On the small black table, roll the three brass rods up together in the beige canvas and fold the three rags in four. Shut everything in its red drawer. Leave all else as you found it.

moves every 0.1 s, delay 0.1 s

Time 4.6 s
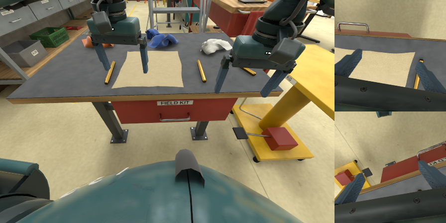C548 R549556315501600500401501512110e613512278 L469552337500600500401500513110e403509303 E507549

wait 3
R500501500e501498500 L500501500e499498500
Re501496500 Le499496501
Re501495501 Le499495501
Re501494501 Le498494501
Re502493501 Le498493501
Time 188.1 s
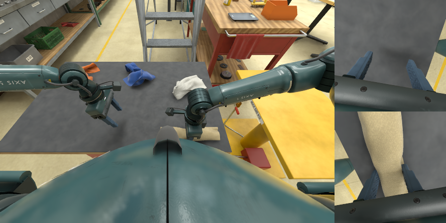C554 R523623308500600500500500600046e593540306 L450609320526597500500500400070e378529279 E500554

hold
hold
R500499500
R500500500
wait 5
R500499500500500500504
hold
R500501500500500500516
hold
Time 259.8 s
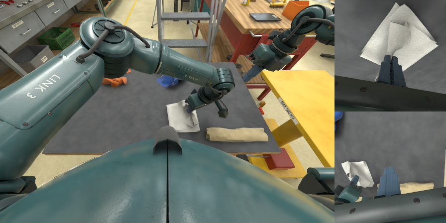C554 R579585350474596508597526503000e623525277 L526614331472594518413482455003e473534309 E500554

L503509500497509504500e506516498
Re500497500 L503508500497509504500e507514498
L504508500498509505500e507516496
L504508500498509504500
L503509500497508504500
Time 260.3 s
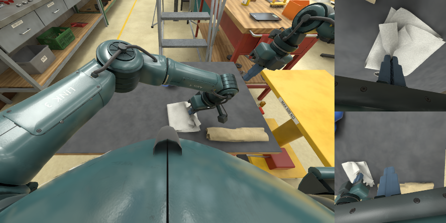C554 R579584350474596508597526503000e623524277 L528618331468593519408474471003e476541307 E500554

L503507501497508504500e507512495
L502505500
L501502500500502501500
hold
L500500500
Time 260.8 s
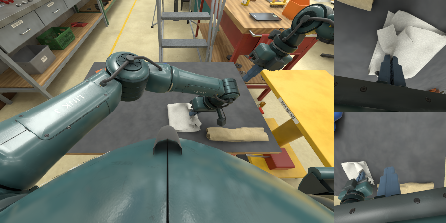C554 R579584350474596508597526503000e623524277 L529620331465592519407470479003e478545306 E500554

L500500499499500499500
L500501497497502496500
L500502496496505494510
L502502498496504493507
L504501499497502493512
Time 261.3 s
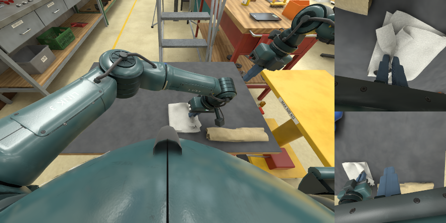C554 R579584350474596508597526503000e623524277 L529621330474595517404476484013e474545308 E500554

L505500499497501494500
L505500500497501494517
L505500501498501494500
L505500500498501494500
L507501500498501494500
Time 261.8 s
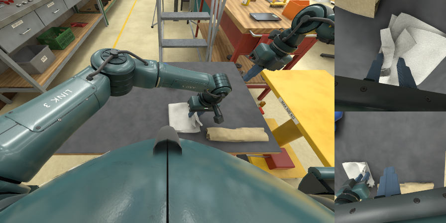C554 R579584350474596508597526503000e623524277 L532621330485598513402487487030e469545310 E500554

L509501500499501494500
L511501500499501494500
L511501500499500494500
L510501501499500493500
L510501501499501493500
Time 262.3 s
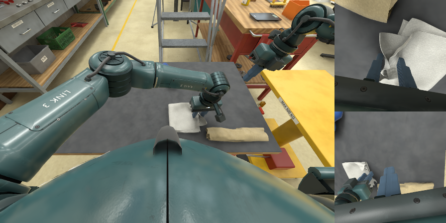C554 R579584350474596508597526503000e623524277 L537621330495599511401497488030e468546310 E500554

L510501501499501494500
L510499500499500494500
L504491499499499495500
L497483498499497496500
L494479497500496497500
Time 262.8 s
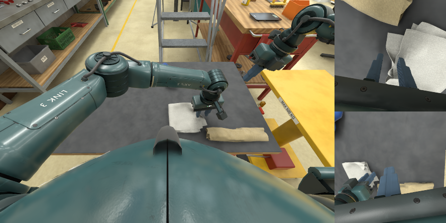C554 R579584350474596508597526503000e623524277 L540619330506599509401507488030e466547310 E500554

L492479497500495498500
L485483496499492498500
L477486494499490498500
L473489492499489499500
L473489492499489500500
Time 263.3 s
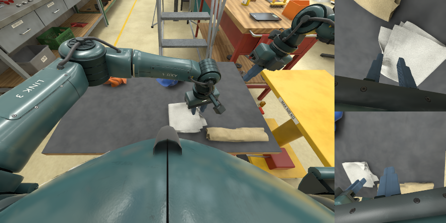C554 R579584350474596508597526503000e623524277 L531608327509599509405511472030e452540314 E500554

L474489493499489499500
L473489493499488499500
L473489493498488499500
L475490493498490499500
L484493496499494500500
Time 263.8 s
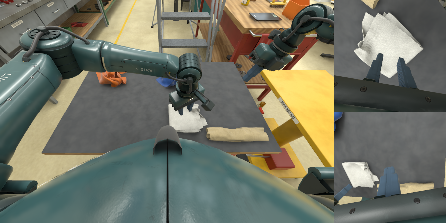C554 R579584350474596508597526503000e623524277 L516602323509599509413512452030e437536315 E500554

hold
hold
L501501499500500500500
hold
hold
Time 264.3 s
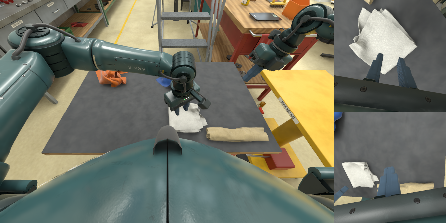C554 R579584350474596508597526503000e623524277 L515602322509599509414512450030e436536315 E500554

R488510492500495499500 L488496503498496497500
R477520484500491497500 L476493506497491494503
R472523480500489497500 L471491507497489493500
R473522481501489497500 L472491506497489493500
R474523481501489497500 L472491506496490493500
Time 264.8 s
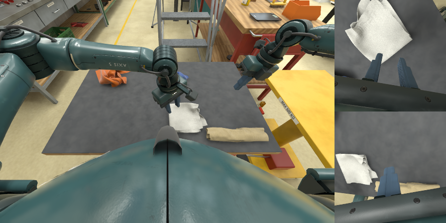C554 R570592343477597505596522516000e623525278 L505599325516599507422517439033e425536313 E500554

R474523481500489497500 L472491506496490493500
R473523481500489497500 L471491506496489493500
R473523481500489497500e491500513 L472492506497489493503
R473523481501489497500 L472492506497490493500
R473523481501489497500 L472491506496490493504
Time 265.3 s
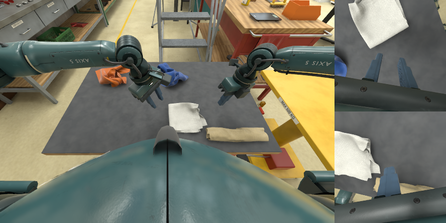C554 R555605333482598502592516536000e619527284 L490594328528596505439522424033e404537305 E500554

R474523481500489497500 L472491506496490493500
R476522482500490497500 L472492505497490493505
R485521488500494499500 L472491506497490493500
R494520495500498500500 L472491506496489493500
R499519499 L473491506496489493500
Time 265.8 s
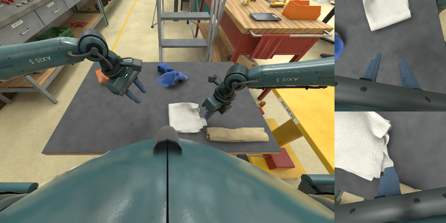C554 R544618325486599500585512550000e612531293 L473588332541591505460523411038e386538290 E500554

R500518500 L472492506497490493500
R500513500 L472491506497490493500
R500508500 L473492506497490494503
L484495504498494496500
L495499501
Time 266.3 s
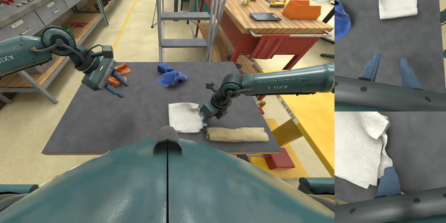C554 R544624325486599500586512550000e611534294 L460584335549587509478522405041e378539280 E500554

hold
hold
R500501500
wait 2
R500502499
hold
R499502496
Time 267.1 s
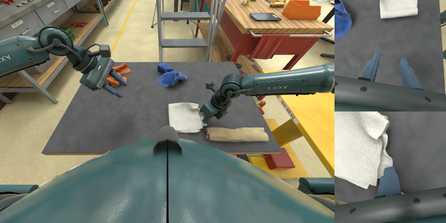C554 R544624325486599500586512550000e611534294 L460584334550586508478522405041e377539279 E500554

R498502493
R497502491
R497502491
R497502491
R498502491
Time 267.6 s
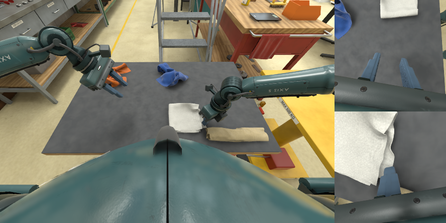C554 R542624321486599500586512550000e611535294 L460584334550586508478522405041e377539279 E500554

R498502492e499497501
R498502492
R498502494
hold
hold
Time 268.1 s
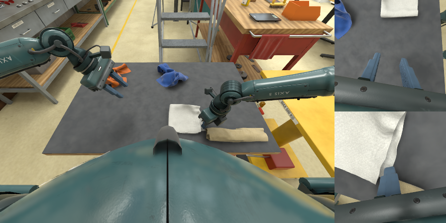C554 R542625318486599500585512550000e611534294 L460585334550586508478522405041e377539279 E500554

hold
R501495500
R501487501
R501482502
R502482503501499500510
R502482509503493499507
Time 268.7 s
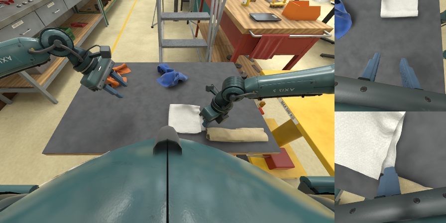C554 R542619319486599500585512550000e613531292 L460585334550586508478522405041e377539279 E500554

R501482515505487499510
R500482519506484499500
R501482519506483499510
R502482518506483499500
R502481519507484499505
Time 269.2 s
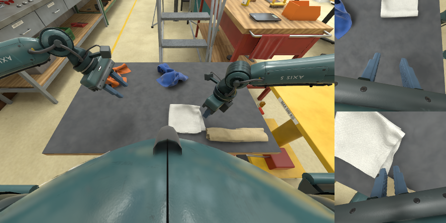C554 R543609327487599506570505572015e612527292 L460585334550586508478522405041e377539279 E500554

R501482519507484499500
R501483519506484499505e498490500
R501483519506484499500
R501482519507484499505
R501482519507484499500
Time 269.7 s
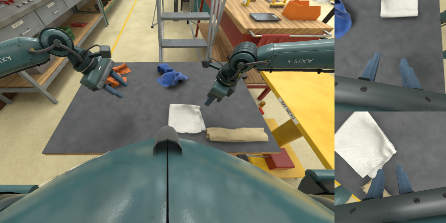C554 R544599337486598514545494589029e612523291 L460585334550586508478522405041e377539279 E500554

R502482518506484499505
R501482518506484499500
R501483517506485499500
R501490511504490499500
hold
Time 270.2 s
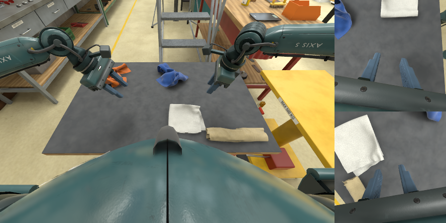C554 R544590347483596520518483597035e612521291 L460585334550586508478522405041e377539279 E500554

R500500501
hold
hold
B500503500
B500509500
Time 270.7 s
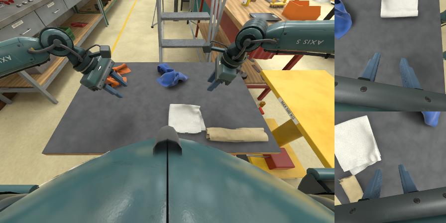C554 R544590347482596520516483597035e611521291 L460585334550586508478522405041e377539279 E500554

B501516500
B501521501
B502526501
B502530501
B502533501
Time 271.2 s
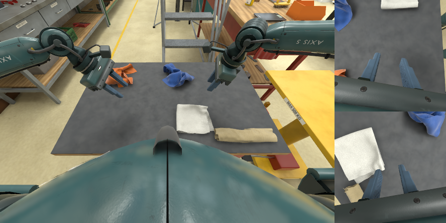C554 R544590347482596520516483597035e613521291 L460585334550586508478522405041e379539278 E500554

B501535501
B501536501
B502534501
B502532501
B502528501
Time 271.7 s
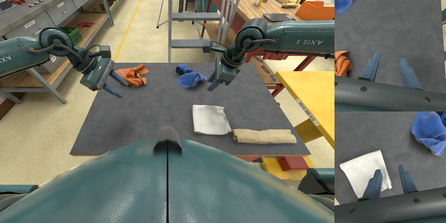C554 R544590347483596520517483597035e614521291 L460585334550586508478522405041e379539279 E500554

B501523500
B501518500
B500512500
B500506501
hold
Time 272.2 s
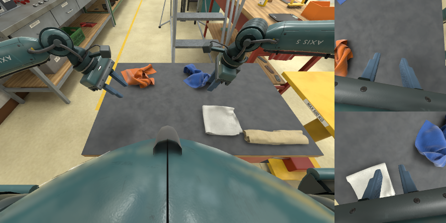C554 R544590347483596520516483597035e612521291 L460585334550586508478522405041e378539279 E500554

hold
hold
hold
R498500507500507501500
R496500515500514503500
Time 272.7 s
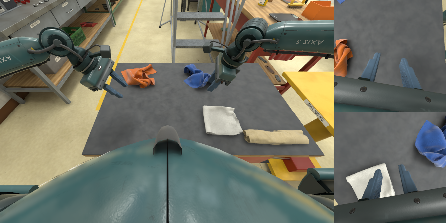C554 R544590348483596520518483597035e612521291 L460585334550586508478522405041e377539279 E500554

R494500518501517503500
R494500517501517503500
R495500517501517503500
R495500517501517503500
R495500517501518503500
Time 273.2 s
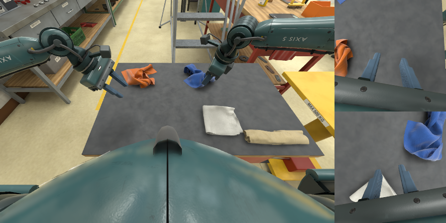C554 R541590358485595528551484584035e606521296 L460585334550586508478522405041e377539279 E500554

R495500518501517503500
R494500517500517503500
R495500517500517503500
R495500517501517503500
R495500517501517503500e485497509
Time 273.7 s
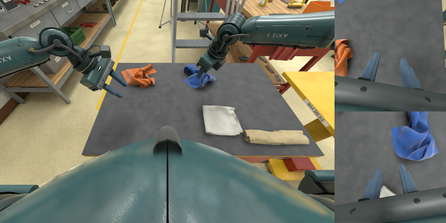C554 R539590366489594532574486566035e601521300 L460585334550586508478522405041e377539279 E500554

R494504516501515503500
R493508515501514503503
R493511514500513503500
R493510515500513503500
R492510515500513503500
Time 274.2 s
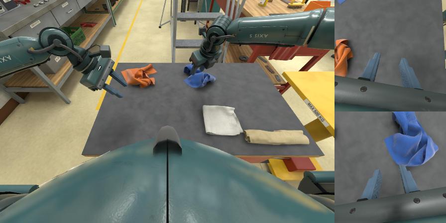C554 R535594376493593535591491540038e591523306 L460585334550586508478522405041e377539279 E500554

R492510515500513503500
R493511514500513503500
R493510514501513503500
R493511514501513503500
R493510514500513503503
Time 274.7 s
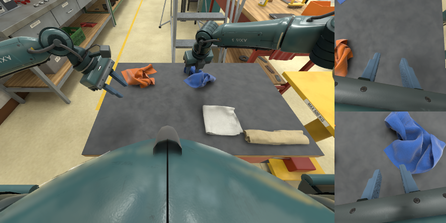C554 R531599383497593537598496519038e584527310 L460585334550586508478522405041e377539279 E500554

R493511514500513503500
R493509513500512502500
R496506508500508501500
hold
hold
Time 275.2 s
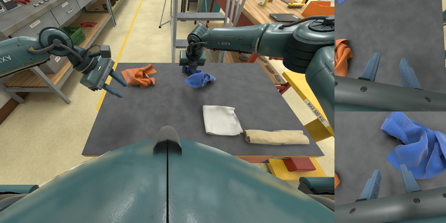C554 R528603389501593537600500499041e574532313 L460585334550586508478522405041e377539279 E500554

hold
hold
hold
R501513507499503500500
R501527513497507500500
R501533516495509500500
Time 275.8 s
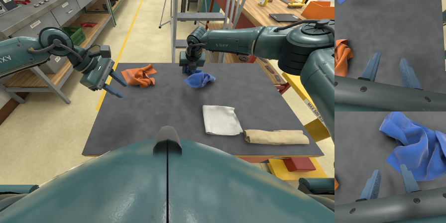C554 R528607391502593536600500496041e573533314 L460585335550586508478522405041e377539279 E500554

R502530516496509500500
R501523510496506500500
R500516505497503500500
R500512505498502500500
R500512504497502500500
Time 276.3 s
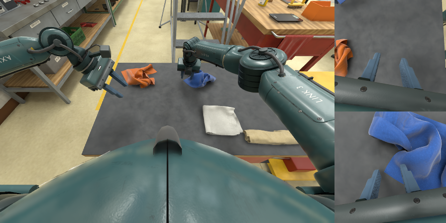C554 R529620396505596528599499485041e555547314 L460585334550586508478522405041e377539279 E500554

R500509501
R500505500
R503503501
R500504500e488505496
Re489504497
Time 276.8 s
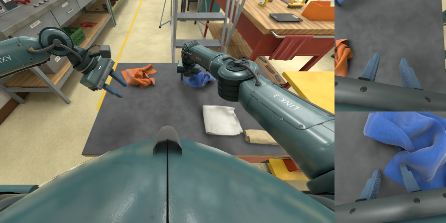C554 R529624397506596526599499484041e542553311 L460585334550586508478522405041e377539279 E500554

hold
hold
hold
R502501500500501501494e508499503
R503501500500500501489e515497504
R504501500500500500500e516496503
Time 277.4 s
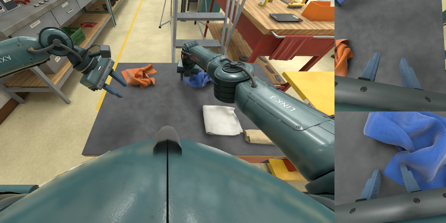C554 R529624397506596526599499483038e542553311 L460585334550586508478522405041e377539279 E500554

R503501499500500500490
R503501499
R503501500500500500496
R504501500
R504502500500500500495
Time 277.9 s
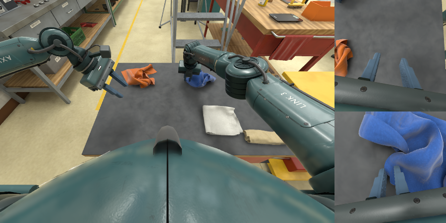C554 R531624397506596526599499483017e549551313 L460585334550586508478522405041e377539279 E500554

R504501499
R503501499500500501494
R504501500500500500494
R504501499
hold
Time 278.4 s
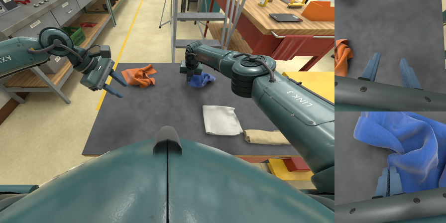C554 R533624397505596526599499483003e552550314 L460585334550586508478522405041e377539279 E500554

hold
hold
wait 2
R501488498501498501500 L501499501499500497500
R501475494502497502500 L501498501498499495500
R502468492503496502500 L502498501498499494500
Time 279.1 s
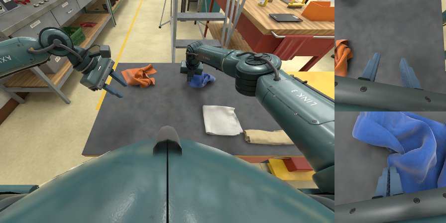C554 R534620395504596527599500485003e562545314 L460584335552585507479521405041e377540278 E500554

R500467491503496502500 L502498501498499493500
R500466491502494502500 L502498501498499492500
R499466490501493501500 L502498501498499493500
R499467490501492500500 L502498501498500493500
R499468491500491499500 L502498502498500493503
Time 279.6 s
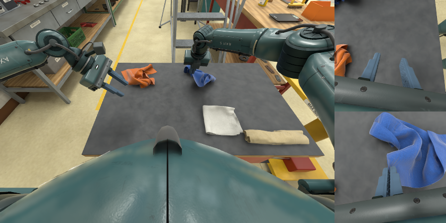C554 R533602390499595532600503496003e577532313 L461583335563578505483520403041e376542276 E500554

R500468491500491499500 L502498501497499493500
R499467490500492499500 L502498501497499493500
R499467490500492499500 L502498501498499493500
R499468490500492500500 L502498501498499493500
R499469491500492500500 L502498501498499493500
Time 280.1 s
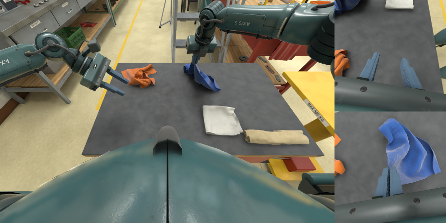C554 R533585385495595532599501512003e583522310 L462582336573569503487518402044e376544275 E500554

R500468491500492499500 L502498501498500493500
R499467490500491499500 L502498501498500493500
R499468490500492499500 L502498501498499493500
R497469489499492500500 L502498501498499493500
R495470487498492500500e501484495 L502498501498499493503
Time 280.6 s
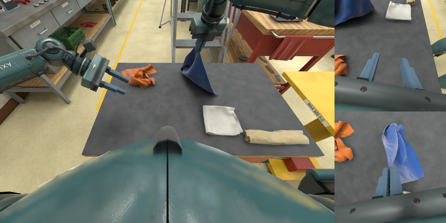C554 R533569380492595531597500525003e587516307 L463581336580560501490515402044e376546274 E500554

R495470487497492499500 L502498501497499493500
R494470487497492499500 L502498501497499493500
R494471486497492500500 L502498501498500493500
R494470486497492500500 L502498501498500492500
R494471486497492499500 L502498501498499493500
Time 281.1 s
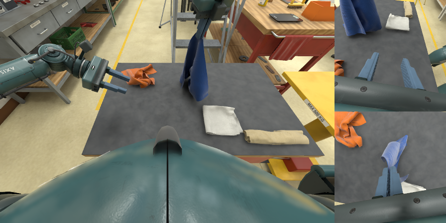C554 R530552373488596525592501540003e586509304 L464580337587549500493512401047e376549274 E500554

R494471486497492499500 L502498501498499493500
R494470486497492499500 L502498501498499493500
R494470486497492500500 L502498501498500493500
R494478486497493500500 L502498501498500493500
R494488486496495499500 L503498501497499493500
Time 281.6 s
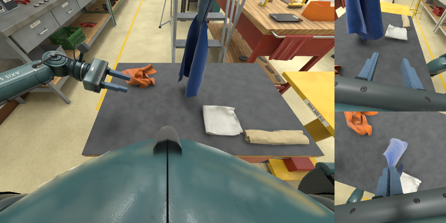C554 R526535365486597517584503554003e583501302 L465578338594535499496509400047e376552273 E500554

R495493487496497499500 L503498501497499493500
R494493487496497500500 L502498501498499493503
R494493487496496500500 L502498501498499493500
R494494486496496500500 L502498501498499493500
R494494486496496500500 L502497501498500493500e501503500
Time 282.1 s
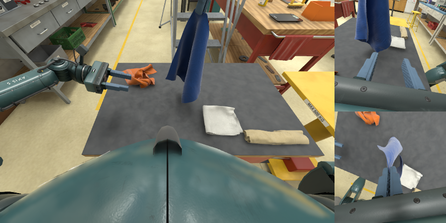C554 R523531358486599509580506559003e581500302 L466577338597522499498504400050e377556273 E500554

R495493486495496500500 L502498501498500493500
R494493486496496499500 L502498501498499493500
R494494487496497499500 L502498501497499493500
R496495491497498500500 L501498501498499495500
R499498497
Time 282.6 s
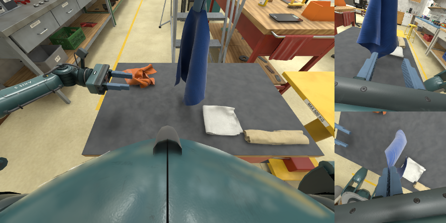C554 R520527350486599501576510564003e579498302 L467576339600509500500500400050e378558273 E500554

hold
hold
R500500500
hold
hold
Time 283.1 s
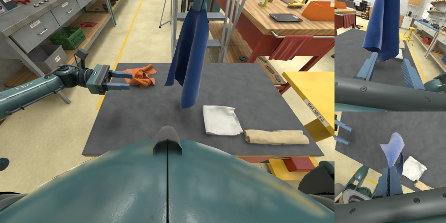C554 R520527350486599500576511564003e580498302 L467576339600509500500500400050e378559273 E500554

hold
hold
hold
hold
hold
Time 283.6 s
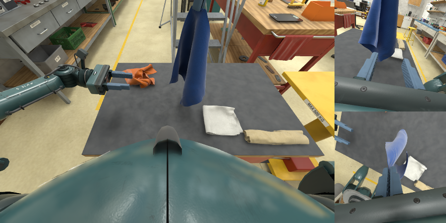C554 R520527350486599500576511564003e580498302 L467576339600509500500500400050e378559273 E500554

hold
hold
hold
hold
hold
